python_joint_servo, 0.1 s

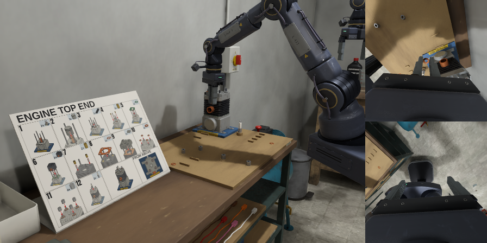R joints -14 5 20 99 -18 88 36, 340 -125 1210, 0 0 -100, 0 -100 0, 110. L joints 19 25 -13 83 -13 63 71, 448 469 1032, 0 0 -100, 99 11 0, 16. Torso joints 576. Base. Camera -724 959 1298, 92 -28 -27, -29 -96 0
right.servo_j([-0.244, 0.086, 0.344, 1.734, -0.318, 1.532, 0.636])
right.gripper.move(0.110)
left.servo_j([0.327, 0.437, -0.231, 1.449, -0.233, 1.095, 1.242])
left.gripper.move(0.016)
torso.move(0.576)
base.move(0.000, 0.000, 0.000)

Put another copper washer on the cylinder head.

left.servo_j([0.251, 0.412, -0.223, 1.355, -0.241, 1.240, 1.293])
left.gripper.move(0.013)
